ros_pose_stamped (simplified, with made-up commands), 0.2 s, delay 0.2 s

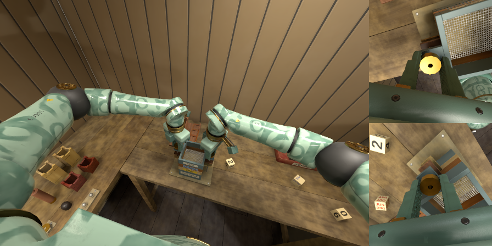R 447 4 1024, 0 0 -100, -88 47 0, 29. L 448 155 1022, 0 0 -100, -50 -87 0, 29. Base. Camera 104 22 1535, 68 19 -71, 28 -96 0
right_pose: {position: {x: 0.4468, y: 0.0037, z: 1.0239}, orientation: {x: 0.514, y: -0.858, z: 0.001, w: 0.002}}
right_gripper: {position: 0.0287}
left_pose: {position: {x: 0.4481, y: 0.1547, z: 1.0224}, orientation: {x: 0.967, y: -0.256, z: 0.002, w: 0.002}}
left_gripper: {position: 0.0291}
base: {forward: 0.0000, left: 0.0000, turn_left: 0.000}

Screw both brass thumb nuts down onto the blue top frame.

right_pose: {position: {x: 0.4455, y: 0.0030, z: 1.0241}, orientation: {x: 0.796, y: -0.605, z: 0.002, w: 0.003}}
right_gripper: {position: 0.0397}
left_pose: {position: {x: 0.4478, y: 0.1550, z: 1.0237}, orientation: {x: 0.992, y: 0.123, z: 0.000, w: 0.003}}
left_gripper: {position: 0.0400}
base: {forward: -0.0001, left: -0.0001, turn_left: 0.000}
